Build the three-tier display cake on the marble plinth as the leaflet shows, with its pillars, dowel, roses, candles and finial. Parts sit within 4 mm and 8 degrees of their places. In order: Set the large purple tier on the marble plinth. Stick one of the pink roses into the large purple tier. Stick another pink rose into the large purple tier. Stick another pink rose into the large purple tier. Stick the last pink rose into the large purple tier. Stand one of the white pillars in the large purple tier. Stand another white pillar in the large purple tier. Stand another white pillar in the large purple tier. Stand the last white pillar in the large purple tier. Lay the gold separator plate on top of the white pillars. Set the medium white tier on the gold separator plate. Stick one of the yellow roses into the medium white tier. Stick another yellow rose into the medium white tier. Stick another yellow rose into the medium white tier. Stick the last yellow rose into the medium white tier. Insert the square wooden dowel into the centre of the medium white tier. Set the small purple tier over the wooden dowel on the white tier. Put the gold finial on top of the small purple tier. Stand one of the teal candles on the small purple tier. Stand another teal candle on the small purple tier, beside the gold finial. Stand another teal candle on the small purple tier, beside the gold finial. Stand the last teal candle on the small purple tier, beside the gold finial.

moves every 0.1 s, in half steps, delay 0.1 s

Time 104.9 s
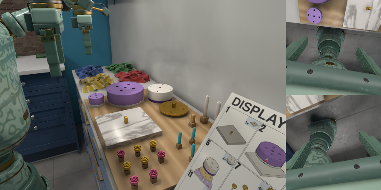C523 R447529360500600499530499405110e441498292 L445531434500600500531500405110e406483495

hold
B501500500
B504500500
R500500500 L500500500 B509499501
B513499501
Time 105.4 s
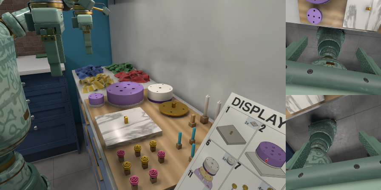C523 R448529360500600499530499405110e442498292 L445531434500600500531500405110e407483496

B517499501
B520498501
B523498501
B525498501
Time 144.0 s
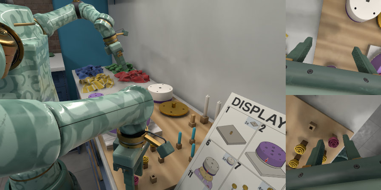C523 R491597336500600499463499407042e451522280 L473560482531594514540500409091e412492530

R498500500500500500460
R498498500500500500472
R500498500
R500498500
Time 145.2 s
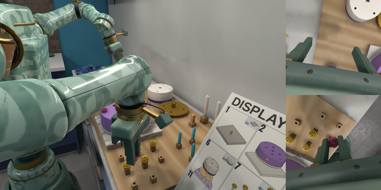C523 R491582343501600499463500407021e453521281 L473560482531594514540500409091e412492530

R494452590
R494456592500498500500
R496462595
R495470597
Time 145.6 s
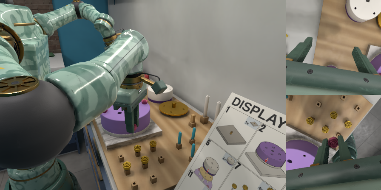C523 R490572362501600499464499407021e467524292 L473560482531594514540500409091e412492530

R495480590
R494490584
R494502570
R497510552
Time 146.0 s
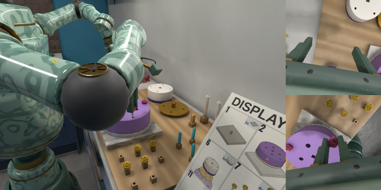C523 R489569382501600499464499407021e481525310 L473560482531594514540500409091e412492530

R498514532
R499512516
hold
hold
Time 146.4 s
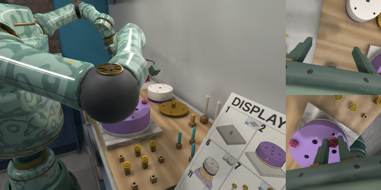C523 R489571388501600499464500407021e485527317 L473560482531594514540500409091e412492530

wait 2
R498504500
R498510500
R500512500
R500514500
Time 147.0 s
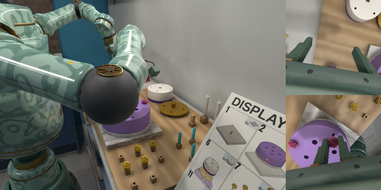C523 R489572388501600499464500407021e485528317 L473560482531594514540500409091e412492530

R498516500
R498518500
R500524500
R500530500
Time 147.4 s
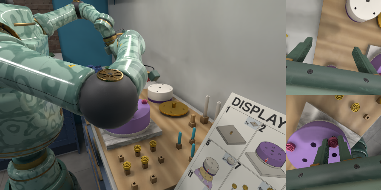C523 R489576388501600499464500407021e484529317 L473560482531594514540500409091e412492530

R498520500
hold
hold
R500500500500500502513
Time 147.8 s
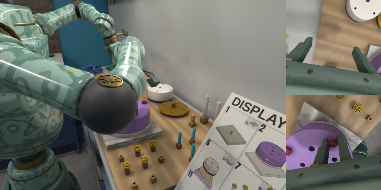C523 R489580388501600500464500407021e484531317 L473560482531594514540500409091e412492530

hold
R498500500500500500500
R498500500
R498490498
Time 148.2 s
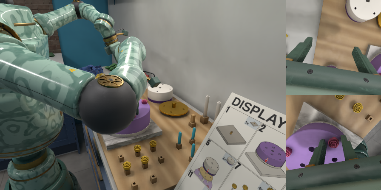C523 R489580388500600499464500407034e484532317 L473560482531594514540500409091e412492530

R500474498
R515462505500498498500
R542460515499498496500
R565462525497496493500
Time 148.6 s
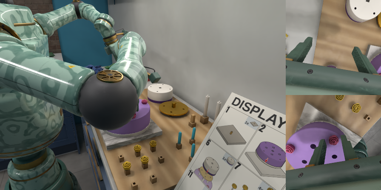C523 R490576388501600500464500407034e484529317 L473560482531594514540500409091e412492530

R582466530496492489500
R590470532496490485503
R594474532497490481500
R596480533497488481500e514482547
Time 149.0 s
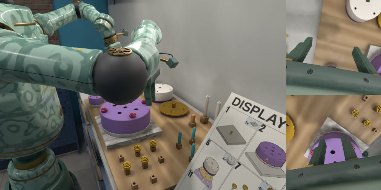C523 R509568395509600497470500405037e489520328 L473560482531594514540500409091e412492530

R599482535496488479500e513486553
R599486535496488479500e511488555
R597488535496488479500e507482552
R598492533496488479503e505480554
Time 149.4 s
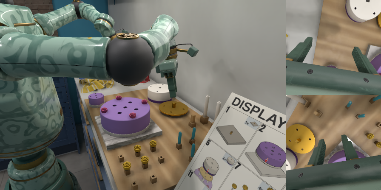C523 R528565402521598495477500403037e492517337 L473560482531594514540500409091e412492530

R599496535498488479500e504488560
R593502534497490481500e501492563
R584508531498492486500e499498565
R571512524498494487500
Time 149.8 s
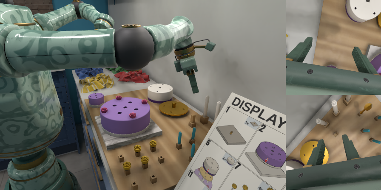C523 R548565409533594495485500401040e492514350 L473560482531594514540500409091e412492530

R555514520499496492500
R538514513
R521512508
R510508504
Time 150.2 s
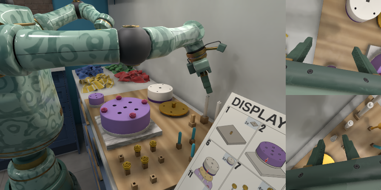C523 R561567413538592495488499401040e491516363 L473560482531594514540500409091e412492530

R504504503500498498500
hold
hold
hold
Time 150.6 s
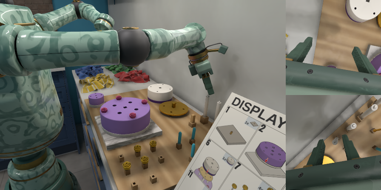C523 R562569414538592495489500401040e491517365 L473560482531594514540500409091e412492530

R498512498
R498528498
R498538498
R498540500
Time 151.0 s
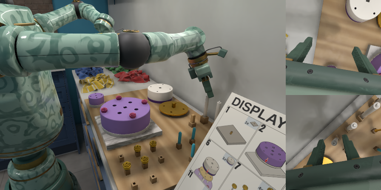C523 R562573414539592495489500401040e491518364 L473560482531594514540500409091e412492530

R500538500
R500532500
R498522500
R498512500
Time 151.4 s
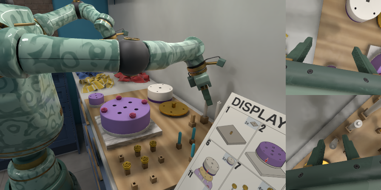C523 R562581414538592495489499401040e491523365 L473560482531594514540500409091e412492530

hold
hold
R500498500500500500460
hold
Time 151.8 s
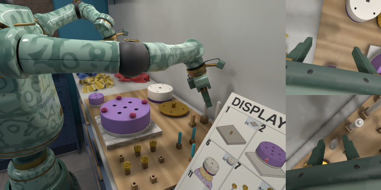C523 R562582414539592495489500401040e490524365 L473560482531594514540500409091e412492530

hold
hold
R498496500
R498486500
R498470500
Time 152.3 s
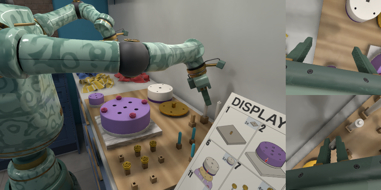C523 R562582414538592495489499401013e490524365 L473560482531594514540500409091e412492530

R498448498
R492436499
R468438498500502500500
R438450497500504500500
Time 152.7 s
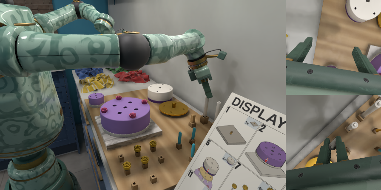C523 R562572414539592495489500401013e491518363 L473560482531594514540500409091e412492530

R416458494500506500500e506476440
R406460494500506502500
R399460495500508502500
R397464496499510504500
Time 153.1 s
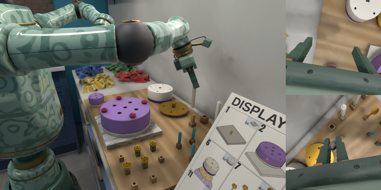C523 R546562413540592495486500401013e492512351 L473560482531594514540500409091e412492530

R397468494497512504500
R395470494498512502500
R395472496500512502500e497478495
R393474496500512502500
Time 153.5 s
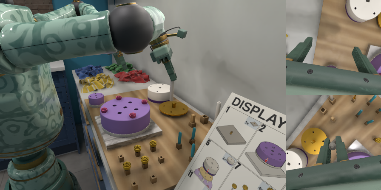C523 R524554412539592491478500402013e492504346 L473560482531594514540500409091e412492530

R393480496500512502500
R393484496500512502500
R391490495500510502500
R393496496500510502500
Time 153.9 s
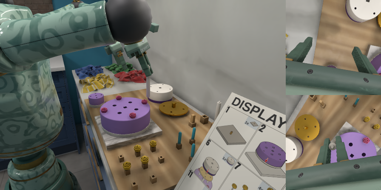C523 R502550411538592488470500405013e491500346 L473560482531594514540500409091e412492530

R399506495498508502500
R407514496498506502500e498490536
R425522497500504502500e496494534
R443526498e500504526
